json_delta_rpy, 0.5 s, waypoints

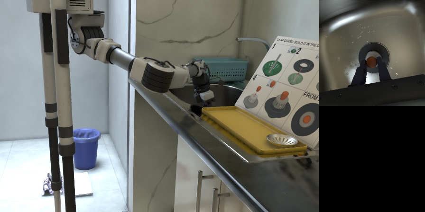R 755 -116 756, 33 -7 -94, -22 -98 0, 25. Base. Camera -88 -1278 1196, 43 86 -28, 90 -44 4

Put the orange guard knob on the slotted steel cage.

{"arm": {"position": {"x": 0.4, "y": -0.8, "z": -17.2}, "grip": 0.00}, "base": {"forward": 0.1, "left": 0.0, "turn_left": 0.0}}
